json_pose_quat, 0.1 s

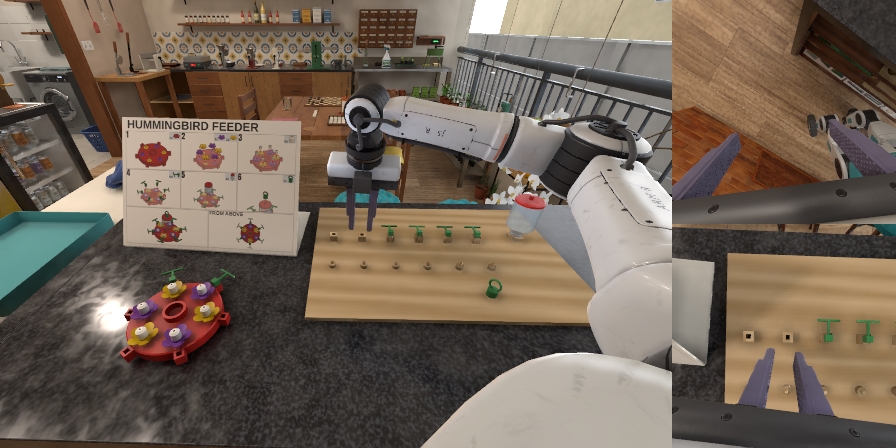R 505 -439 79, 15 -15 -98, -75 -66 -1, 28. L 352 408 278, 0 0 -100, 0 -100 0, 128. Base. Head -40 34. Camera 137 -57 437, 63 -53 -56, -65 -76 0
{"right": {"position": [0.505, -0.439, 0.079], "rotation": [0.039, 0.907, -0.408, 0.098], "gripper": 0.028}, "left": {"position": [0.352, 0.408, 0.278], "rotation": [0.001, 1.000, 0.001, 0.001], "gripper": 0.128}, "base": [0.000, 0.000, 0.000], "head": [-0.702, 0.598]}

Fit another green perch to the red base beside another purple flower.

{"right": {"position": [0.488, -0.495, 0.079], "rotation": [0.038, 0.923, -0.372, 0.094]}, "left": {"rotation": [0.000, 1.000, 0.001, 0.001]}, "head": [-0.700, 0.599]}
